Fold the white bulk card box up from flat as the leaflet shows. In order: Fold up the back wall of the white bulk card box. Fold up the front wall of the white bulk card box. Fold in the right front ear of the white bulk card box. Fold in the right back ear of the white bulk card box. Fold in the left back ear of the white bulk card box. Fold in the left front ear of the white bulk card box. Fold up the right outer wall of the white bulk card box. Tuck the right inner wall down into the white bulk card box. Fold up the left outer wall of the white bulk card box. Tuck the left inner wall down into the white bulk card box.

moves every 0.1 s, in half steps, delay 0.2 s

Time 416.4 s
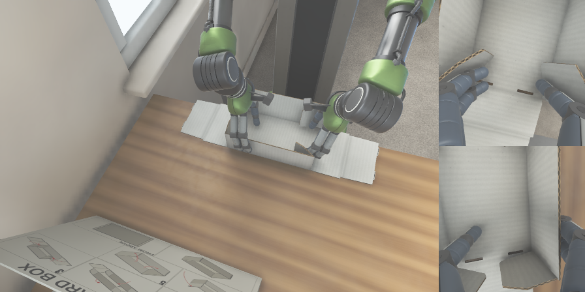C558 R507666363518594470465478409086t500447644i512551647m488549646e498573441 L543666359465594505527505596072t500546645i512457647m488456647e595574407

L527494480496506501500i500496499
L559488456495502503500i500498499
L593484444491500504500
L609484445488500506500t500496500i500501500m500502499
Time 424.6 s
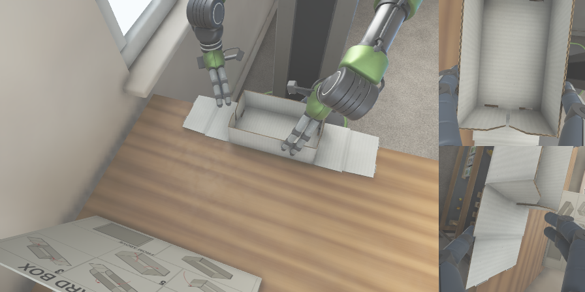C558 R489663390517562423513421440095t500442645i512554647m488555646e513570489 L536659363464593510536503593126t500578643i512426646m488423645e594574407

R505462495483452492500t500505501
R504464493481452492500
R502464492480452489500t500507501
R500466490479454485500t500508501
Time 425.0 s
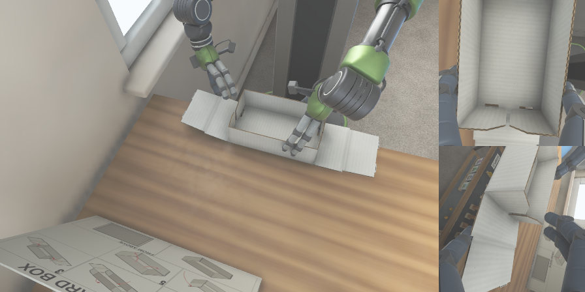C558 R491657390541554427526416453098t500440645i512554647m488555646e517571484 L537659363464593510534503594126t500579643i512424645m488422644e594574407

R499466485477456482500t500509501
R500466484476458480500t500509501 Lt500485506i500518506
R500470484476460478500t500508501
R499474485479466477500t500508501
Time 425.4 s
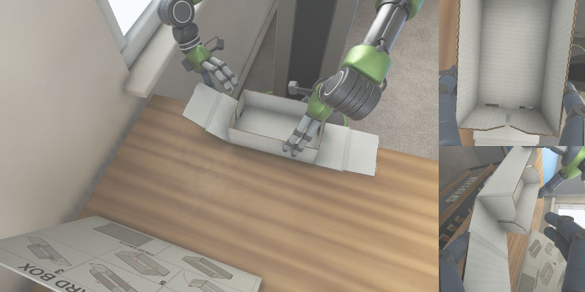C558 R492651388562542434528409469095t500443645i512554647m488555646e514573476 L537659363464593510534503594126t500580642i512424645m488421644e594574407

R499478485481470477500
R501480486483474477500
R501482486483476477500
R502484484483476477500t500502500
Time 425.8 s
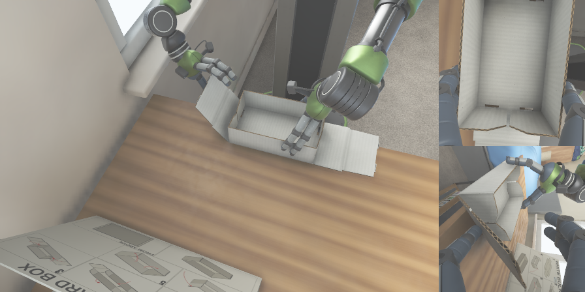C558 R492648386576528441522404482090t500447646i512554647m488555646e509575469 L536659363464593510535503594126t500579643i512426646m488423645e594574408

R502488482483476476500t500503500i500499500m500498500
R503494478484474474500
R506498475484474470500
R509500471484472470500t500499500i500497500m500498500
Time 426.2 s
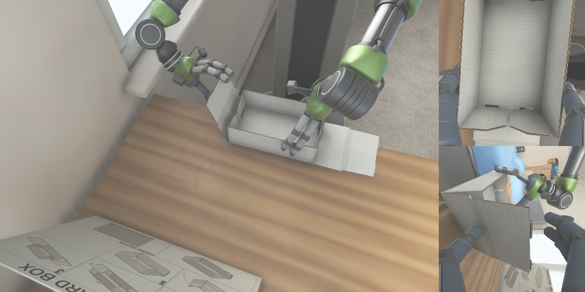C558 R492645384586513450511401494089t500449646i512554647m488554646e501575462 L536659363464593510535503594126t500579643i512426646m488423645e594574408

R508500475487476475500
R506498483491484484500t500498500i500498500
hold
Rt500499500
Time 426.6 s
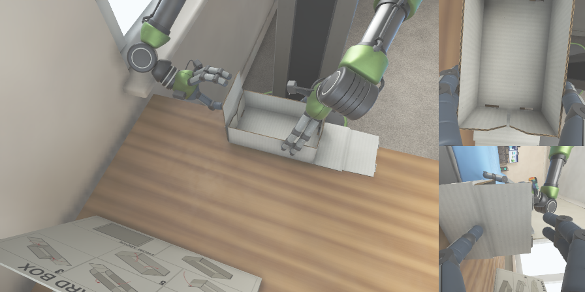C558 R493645379593494463495400502087t500448646i512551647m488552646e486573446 L536659363464593510535503594126t500579643i512427646m488424645e594574408

hold
hold
hold
R506504501t500501500m500498500
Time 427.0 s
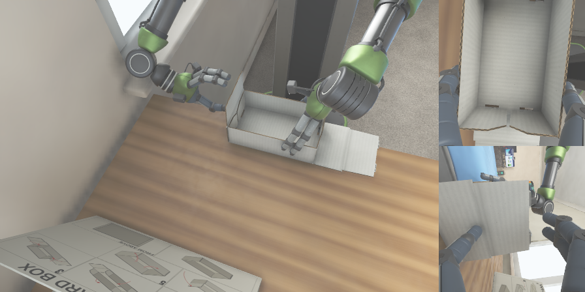C558 R493645379593493464494400503088t500447645i512551647m488552646e484573445 L536659363464593510535503594126t500579643i512427646m488424645e594574408

R506510501t500508500i500494500m500493500
R506514501t500518499i500487500m500486500
R508516502t500521499i500483500m500483500
R508516502502500500500t500529495i500477497m500478498
R508516502501500502500t500526494i500477496m500477496
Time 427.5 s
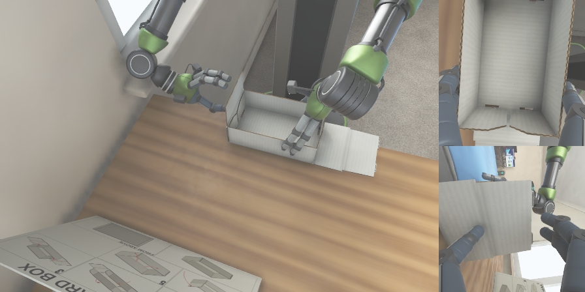C558 R493646379593493464494400503077t500453645i512547647m488546646e484572444 L536659363464593510535503594126t500579643i512427646m488424645e594574408

R506516501t500495501i500500501m500500501
R505514503501500504500t500484504i500508502m500508502
R508510502505500515500t500478505
R512506501512500527500t500484502
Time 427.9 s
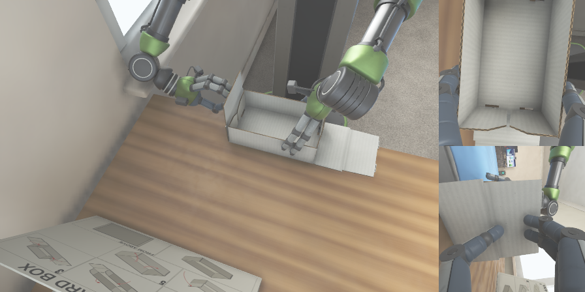C558 R494649379593494465494400502027t500480641i512524644m488524644e482572442 L536659363464593510535503593126t500579643i512427646m488424645e594574408

R517500498516500539500t500488501
R519496496517500543500t500492501 Lt500485506m500516505
R520494494516500545500t500497500i500499500m500499500
R518494494516500547500t500511499i500493499m500493499
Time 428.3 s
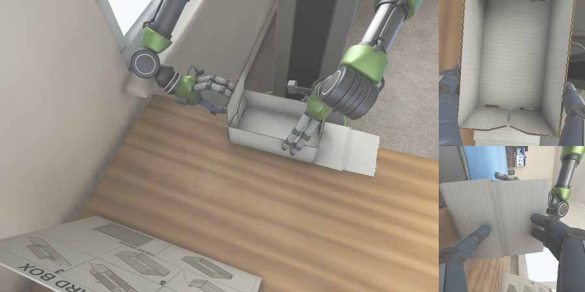C558 R495651379593510465509400496062t500457646i512535647m488536647e491574450 L537659363464593510535503594126t500580643i512427646m488424645e595574408

R515496495516500547500t500524495i500485497m500485497
R515498495516502547500t500533491i500478494m500477494
R517500496516502545500i500485496m500484496
R520502494516500545500t500509499i500497500m500496500
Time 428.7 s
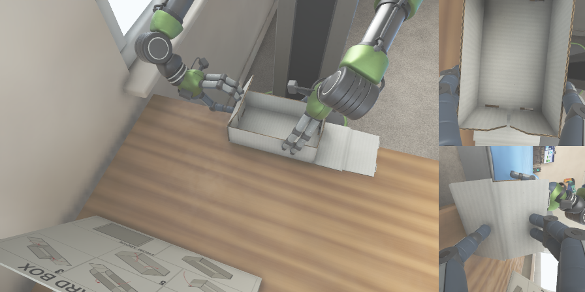C558 R497651378589532467530405489049t500465645i512530646m488531646e497575457 L537659363464593510535503593126t500580643i512427646m488425645e594574408

R522504493516500545500t500495503i500508503m500507503
R522506493516500545500t500492504i500508503m500507503
R524508493516500545500t500494504i500500503m500501503 L499508504
R522510495518500545500t500497502 L498508501t500489505i500511504m500510504
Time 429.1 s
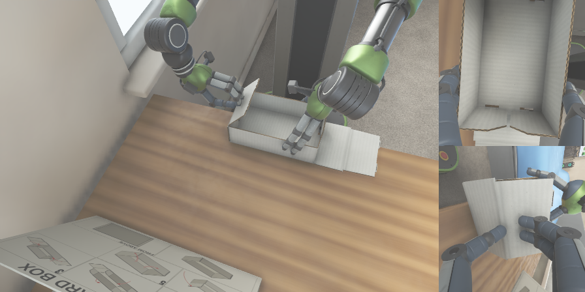C558 R499651378575559471555419479022t500481641i512520644m488520644e502575464 L537659363464593510535503594126t500580643i512427646m488425645e595574408

R520510494518500545500t500498501i500498501m500499501 Lt500496502i500504502m500503502
R520514494516500545500t500498501 Lt500501500i500499500m500499500
R520516494516500545500t500498501m500501500 L498506501t500501499i500498499m500498500
R520516494516500545500t500499501i500501500 L498504501
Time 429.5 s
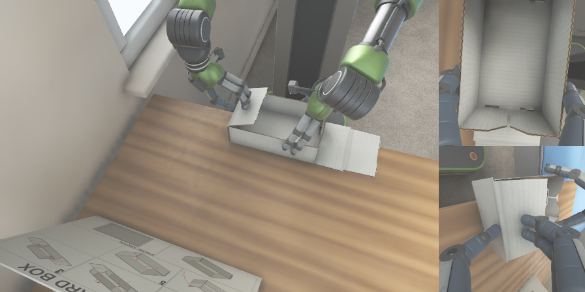C558 R500652377560576477571435473028t500476644i512521646m488520646e502575465 L537659363464593510535503594126t500581642i512427646m488424645e594574407

R517522496518500547500t500497501i500504501m500505501 L500500502t500501499i500498499m500499500
R515530497518500547500i500507501m500506501 Lt500506495i500490494m500493495
R513536499520500548500t500494501i500512501m500511501 Lt500507495i500488493m500493494
R510536500518500547500t500499501i500507501m500506501 L502498500t500507495i500492495m500493495
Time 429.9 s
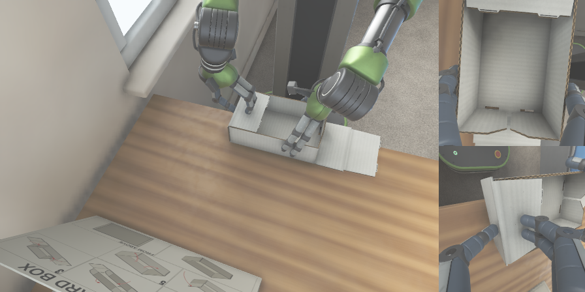C558 R502655376540590484585457468033t500472645i512521645m488521646e500575463 L537660363464593510535503593126t500584640i512424645m488419643e594574407

R506534501518500547500m500504500 Lt500501500i500497498m500498498
R501532502516500545500t500504500 Lt500496503m500501501
R500530502517500543500t500506498i500496499m500495499 L500498502
R498528501514500538500i500495499
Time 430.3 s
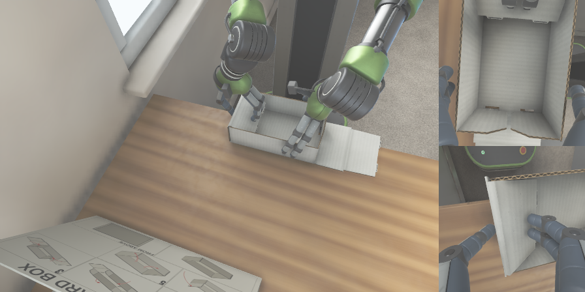C558 R503660376516599494592483465045t500469646i512530647m488530647e501575455 L537660363464593510535504593126t500591635i512414640m488413638e594574408

R500522502511500531500t500505498i500494499m500494499
R500516502509500523500m500496500 Lt500498501m500502501
Rt500504500i500496500m500496500
R500504502503500507500t500505500m500496500 Lt500498501m500503501
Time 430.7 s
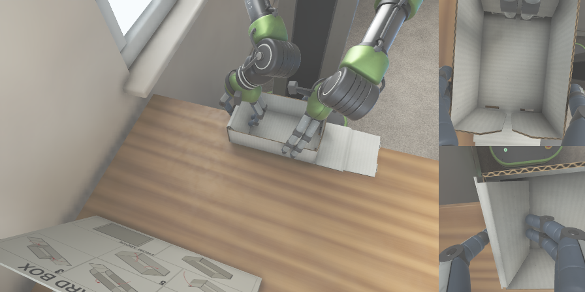C558 R502665376494600502593506465036t500474644i512527646m488526646e504574446 L537659363464593510535504593126t500588638i512414640m488413639e594574408

R497502503t500506500i500496500m500496500 Lt500498501
R493502504t500507498i500495499m500495499 Lm500502501
R490500506t500508498i500494499m500494499 Lt500498501
R490500506500500498500t500508498i500493499m500492499 Lm500502502
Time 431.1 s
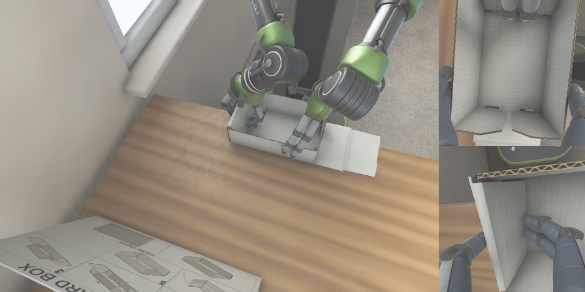C558 R502666376488599504593513465030t500476645i512524646m488523646e505573442 L537659363464593510535504593126t500587638i512414640m488415639e594574408

R490498506499500496500t500507498i500493498m500492498
R490498506t500508498i500492498m500492498 Lt500499501
R490498506497500495500t500508498i500492498m500491498 Lm500503502
R493498504497500495500t500508498i500491498m500490497
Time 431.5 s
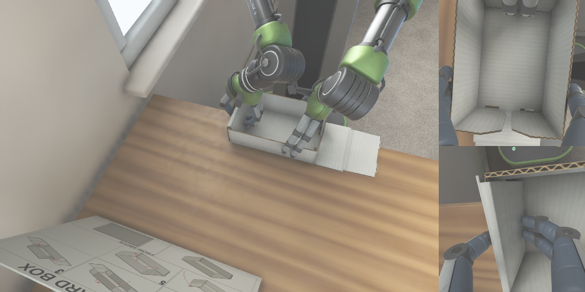C558 R501666377489599504593512465022t500481643i512520646m488520646e505574443 L537659363464593510535504593126t500586639i512414640m488414639e594574408

Rt500509498i500490498m500489497
Rt500509497i500489497m500488496 Lm500503502
Rt500510497i500488497m500487496 Lm500504502
Rt500511496i500488496m500487496
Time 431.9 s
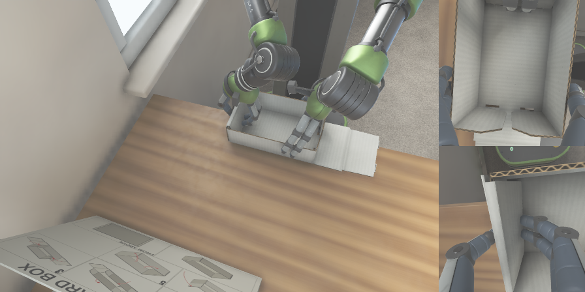C558 R500666377492600503593509465018t500484643i512519646m488519646e504574445 L536659363464593510536504593126t500586639i512414640m488414640e594574408

Rt500512496i500488496m500487496
Rt500512496i500489496m500488496
Rt500513495i500489496m500489496 Lm500503501
Rt500513495i500490497m500489496
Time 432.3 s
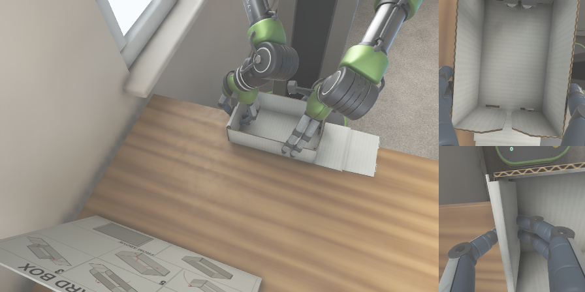C558 R500666378492600503593509465009t500487643i512513645m488513645e504574446 L537659363464593510535504593126t500586639i512414640m488415640e594574408

Rt500512495i500491497m500491496 Lt500500499i500499499m500501500
Rt500505498i500497499m500496499 Lm500500499
Rt500499500i500501500m500501500 Lt500501499
Rt500498500i500502500m500502500 Lm500500499
Rt500497500i500503500m500503500 Lt500502499m500498499
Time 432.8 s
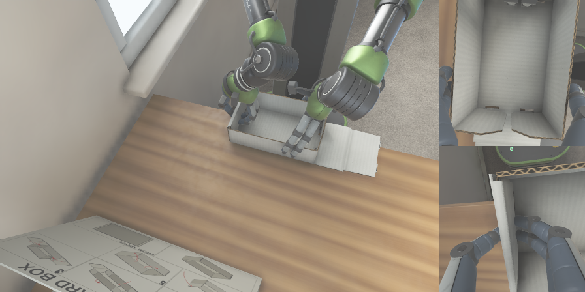C558 R500666377492600503593508465006t500488643i512511645m488511645e504574446 L537660363464593510535504593126t500587638i512414639m488415639e595574408

Rt500496500i500504500m500504500 Lt500499501i500502501m500499500
Lt500496502i500504502m500502501
Rt500496500i500504500m500505500 Lm500503502
Rt500495501i500505501m500505501 Lt500496502i500504502
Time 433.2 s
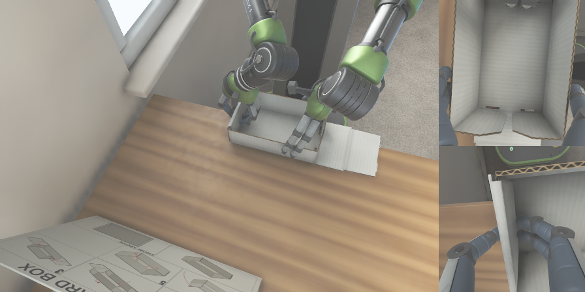C558 R500666377492600503593508465013t500485643i512514645m488514645e504574446 L537660363464593510535504593126t500588637i512414639m488413638e594574408

Rt500495502i500505501m500505501
Rt500496502i500504501 Lm500503502
Ri500503501m500503501 Lm500502501
Rt500498501 Lt500499501i500501501m500501501
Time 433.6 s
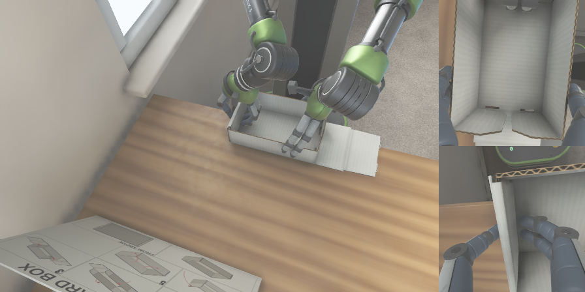C558 R500666377492600503593509465023t500479644i512519646m488520646e504574446 L537659363464593510535504593126t500585639i512417640m488415639e594574408

hold
Lt500501500i500499500m500499500
hold
Lm500501500
Li500501501
Lm500501501
hold
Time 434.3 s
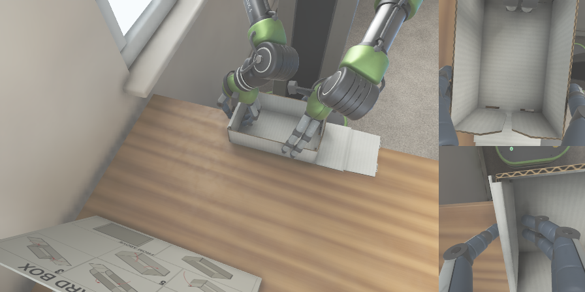C558 R500666377492600503593509465027t500477646i512521646m488522646e504574446 L537659363464593510535504593126t500587638i512416641m488414639e594574408

R499498504 L501500504i500501500
hold
hold
Li500499500
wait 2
R500484502495500487500 Li500502501
R499468504490500473500
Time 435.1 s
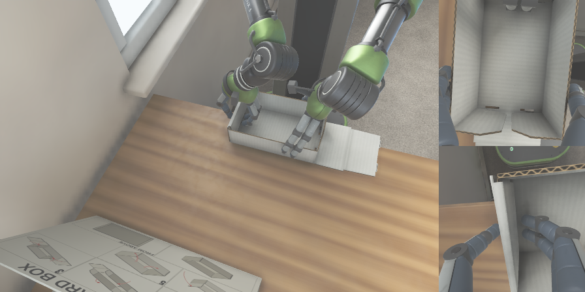C558 R500666378492600503593509465027t500477646i512521646m488522646e504574446 L537659363464593510535504593126t500587638i512415640m488413639e595574408

R497456503486500464500
R497450503485500460500 Li500501500
R497448503485500460500
R497448503485500458500t500501500 Lm500501500
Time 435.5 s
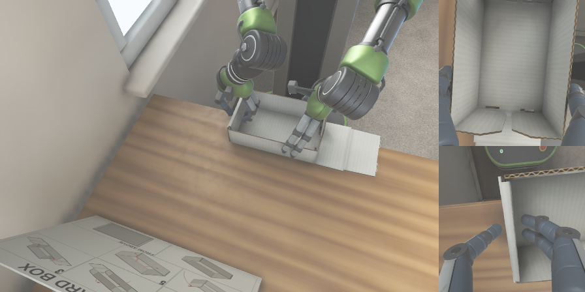C558 R500661378505600498593494465028t500477646i512521646m488522647e502575452 L537659363464593510535504593126t500587638i512416641m488413639e595574408

R491452504483500457500t500505498i500497499m500497499
R484460509483500457500t500501500i500501500m500499500
R475474511484500463500t500504498i500497499m500497499
R473490512488500473500t500506498i500495499m500495499
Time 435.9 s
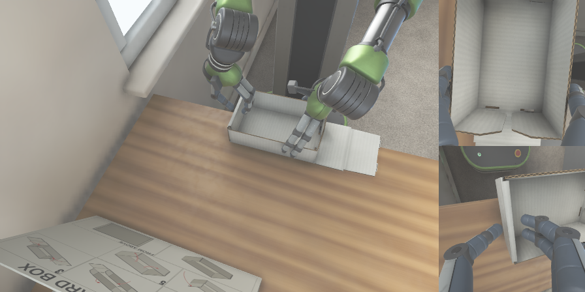C558 R499654378528595490589470466024t500479645i512521646m488521646e500575461 L537660364464593510535504593126t500587638i512416640m488413639e595574408

R479508510491500484500t500509497i500493498m500493498
R488522506t500506499m500495499 Lm500501501
R495528503t500494502i500503501m500503501
R500528502t500492503i500505502
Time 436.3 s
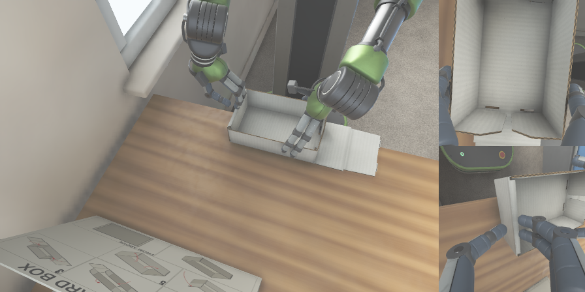C558 R496652379542589484584455469013t500486643i512516645m488516645e501575466 L537660364464593510535504593126t500587638i512416640m488413639e595574408

R501528502500500500500m500505502
R504532501i500505502m500504502
R504532501i500504503m500504502
R506528501m500503503
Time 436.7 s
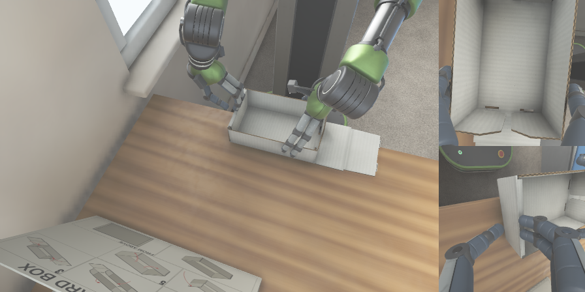C558 R495654379543588483583453469022t500479645i512518645m488519645e501575465 L537659364464593510535504593126t500587638i512416640m488413639e594574408

R506518501i500503504 L500500498t500502499i500497498m500500499
R508508500 Li500496498
R508506500i500502504m500502503
Li500499499
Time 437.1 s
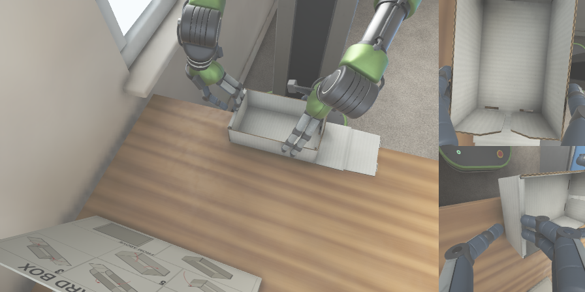C558 R494655380545588482582452470025t500479645i512521645m488521646e501575465 L537659364464593510535504593126t500587638i512415639m488413638e594574408

Ri500499501m500500501 Lm500500501
Rm500499501
R503504503i500498500
Ri500498500
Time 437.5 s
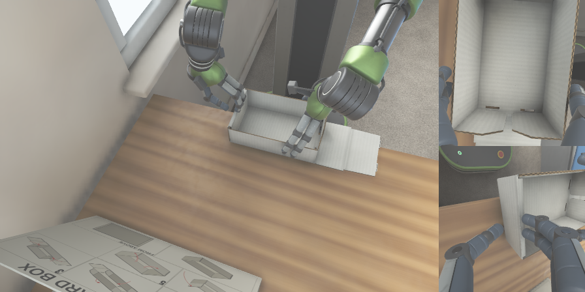C558 R495655379544588483583453469026t500479645i512522648m488522647e501575465 L537660363464593510535504593126t500589638i512413638m488413638e595574408

R504500501501502502500t500497500i500501500m500502501
R511472498501510502500i500501499m500503500
R518442494502520500500t500497500i500502499
R523436489500528500500t500496500i500504499m500505499
R524448487500534498500t500497500i500503499m500502499
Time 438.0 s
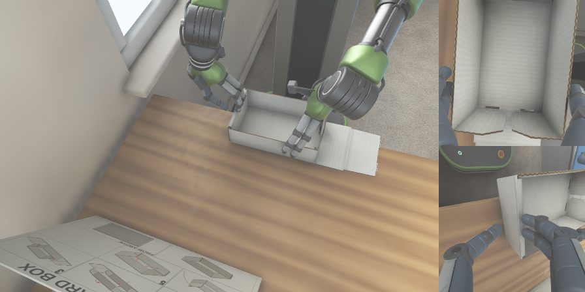C558 R496653379542589482582454467029t500477646i512522648m488523648e501575466 L537660363464593510535504593126t500589638i512413638m488413639e595574408

R522466485501538496500t500495500i500505500m500505499
R521474482501540494500i500503500m500503500
R521478480501540494500t500494500i500506500m500506500
R521480478501540494500t500497500i500504500m500503500 L502494500498500501500t500501499i500499500m500499499
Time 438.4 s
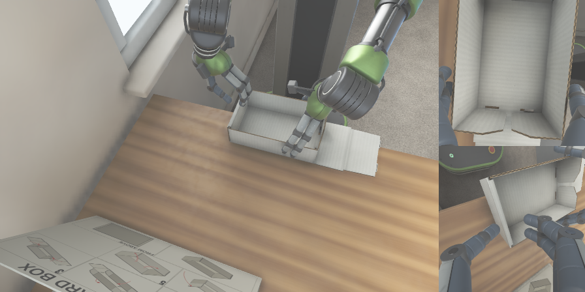C558 R499646377540589476576454454036t500473646i512526647m488526647e501575467 L537659363464593510535504593126t500588638i512413638m488413639e595574408

R520488478503542495500t500494500i500507500m500506500 L507470506488500506500
R518496475506544493500t500497500i500503500m500503500 L516442510475500509500t500499500i500501501m500501500
R516504475508546492500t500493500i500506500m500507500 L537432517464500514500t500498501
R517506473511548490500t500497500i500503500m500504500 L557436519458500515500t500495503i500505503m500505503
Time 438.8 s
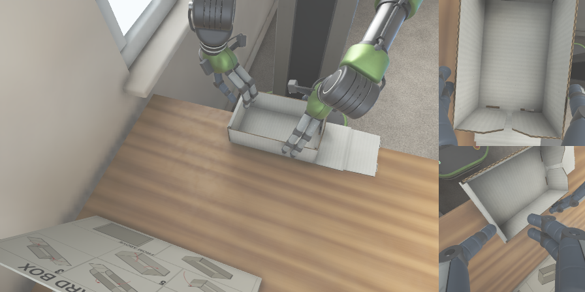C558 R502643373536588468562452438046t500468646i512531647m488531647e501575465 L537658363463593509535505593126t500589637i512412638m488413638e595574409

R514508475511548490500t500493500i500507500m500507500 L574454517457498508500t500497502i500503502m500501501
R513510472511548490500t500497500i500504500m500503500 L581468513461494501500t500494503i500505502m500504502
R511510472510546492500t500493500i500507500m500507500 L583482507462492495500t500496503i500505503m500504503
R508510473510546492500t500497500i500504500m500504500 L582494502464492494500m500508505
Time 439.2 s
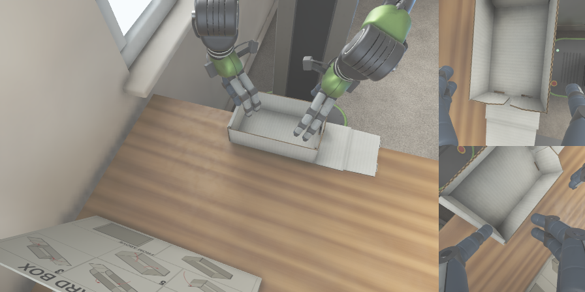C558 R504643369532588464542453422057t500463646i512536647m488536647e500575461 L544649365457590490534526590126t500586639i512415640m488416640e607575426

R506510473510546492500t500493500i500507500m500507500 L580502500465492492500t500498502i500502502m500503502
R505510477511548490500t500496500i500504500m500504500 L578508502465492490500t500496503i500506504m500507504
R505510477511548490500t500493500i500507500m500507500 L569512502464500488500t500494503i500504502m500504502
R503512478511548490500t500496500i500504500m500504500 L562518500464510488500t500492503i500508503m500508503
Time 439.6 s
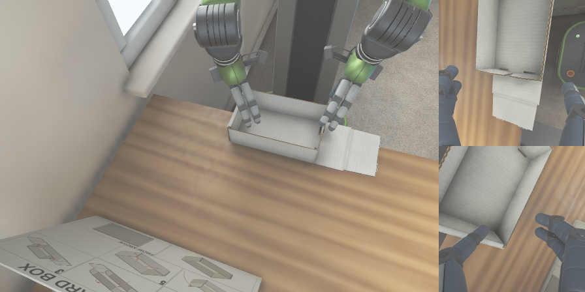C558 R505645364526589461519456412068t500457646i512542647m488542647e500575455 L557647365460587471531543585126t500582642i512419643m488421643e614573440

R501512478509546490500t500493500i500507500m500507500 L549528499464518486500t500493502i500505502m500504502
R501514480510546492500t500496500i500504500m500504500 L541538499464520486500t500491501i500507501m500507501
R500518482510546492500t500494500i500506500m500506500 L533550501469518493500t500494500i500507501m500506500
R500524484510544492500 L524558503473512502500t500495500m500509500
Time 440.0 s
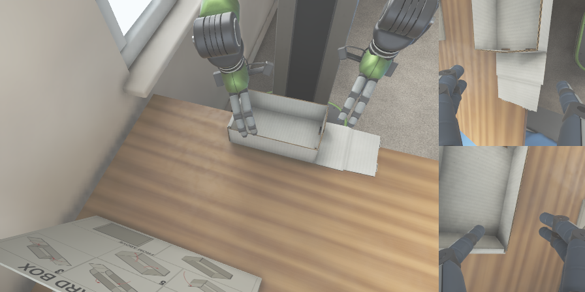C558 R506647360520589460493461408081t500451646i512548647m488548647e500575451 L567650364464582456537556574126t500574645i512426646m488427646e618570450

R498538489510534492500 L515562506475508509500t500495500i500505500m500505500
R499552494510520494500 L506560501479508512500t500495500i500505500m500505500
R499564494507508496500 L495548497483514512500t500495500i500505500m500505500
R499572498507502496500 L487536487485522511500t500496500i500508500m500505500
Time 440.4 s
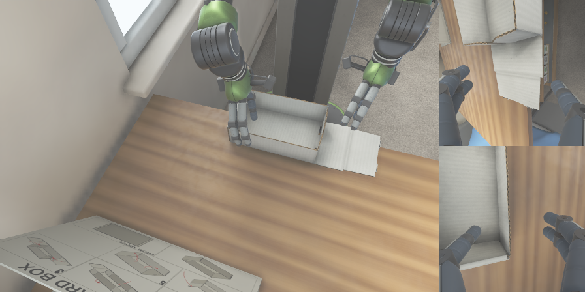C558 R506651357515591461470467411091t500445646i512553647m488553647e499574447 L571658364461575446543566561115t500567646i512433647m488436647e619568454

R499570498 L478522479488528509500t500496500i500505500m500505500
R500562502 L475514476490528508500t500496500i500505500m500505500
R500540502 L482506481492522506500t500496500i500504500m500505500
Lt500499500i500501500m500501500
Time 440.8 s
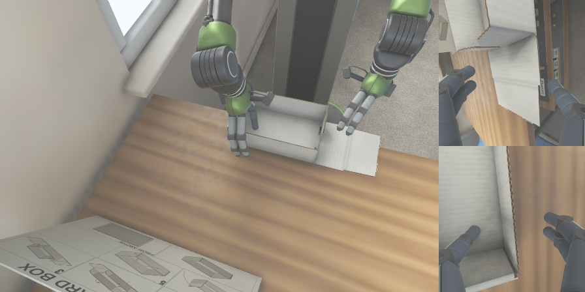C558 R505662356516592465466471411092t500445646i512554647m488554647e498573440 L569665362451567444544574551103t500561646i512441647m488441647e616569453

R501518504 L497500497t500494501i500505501m500505501
Lt500498500i500502500m500501500
Rt500498501 Lt500495500i500504500m500505500
R500516502495500503500t500497501 Lt500490500i500507500m500508500
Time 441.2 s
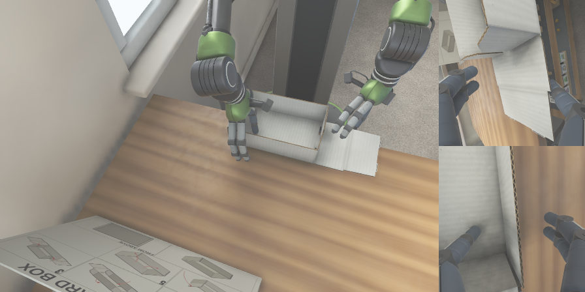C558 R506665356517593467465474410091t500446645i512554647m488554647e498572436 L567665360444564447547577544096t500558646i512444647m488444647e614570451

Rt500496501 Lt500500499i500499500m500499500
hold
Rt500496500 Lt500505500
Rt500495500 Lt500503500
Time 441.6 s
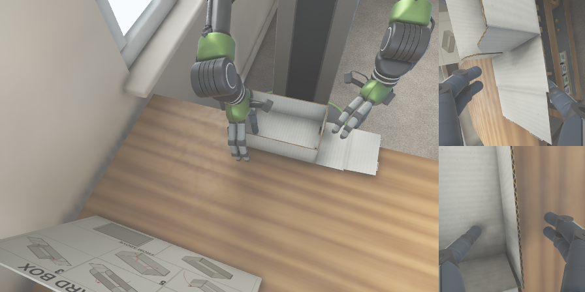C558 R506665356517593468466475409090t500446646i512554647m488554647e498572435 L567665360444564447547577544086t500552646i512449647m488449647e614570451

hold
Rt500495500
Rt500495500 L498496501500506500500
L495484503497520503500t500499500
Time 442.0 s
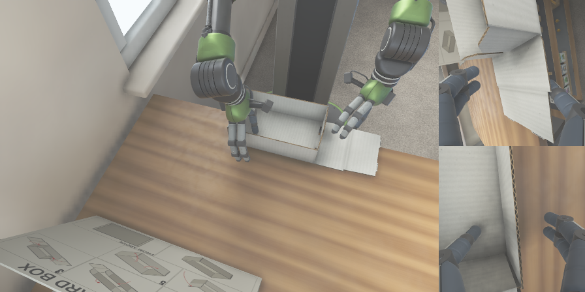C558 R506665356517593468466475409091t500446645i512554647m488554647e498572435 L567665360444564447547577544093t500556645i512446647m488446647e614570451

Rt500494500 L495472505496534507500
L494464507494544509500
L492462506493548511500
Rt500494500 L491462504493550513500
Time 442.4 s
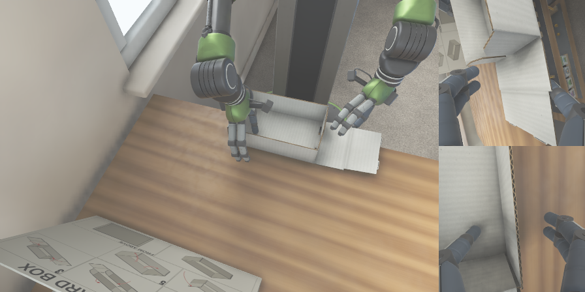C558 R506665356517593468466475409091t500446645i512554647m488554647e498572435 L566663361437562453549578538093t500556645i512446647m488446647e612570451

L492464500492550515500
Rt500493500 L492466498492550517500
L493466496494548519500t500497501
L493466494495546523500
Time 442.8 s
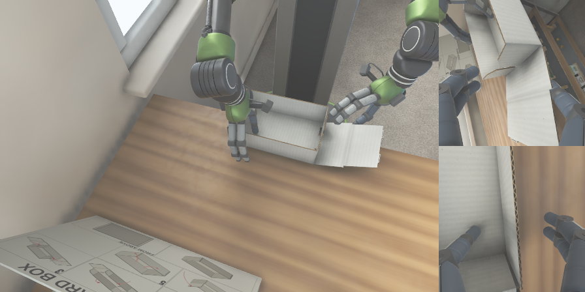C558 R506665356517593468466475410091t500446645i512554647m488554647e498572435 L565657362423556470552583521094t500557645i512446647m488446647e607571451

R501516506 L492468490496544528500
L492468490495542532500
Rt500492500 L491470488497540532500
L490474489497534530500t500496501
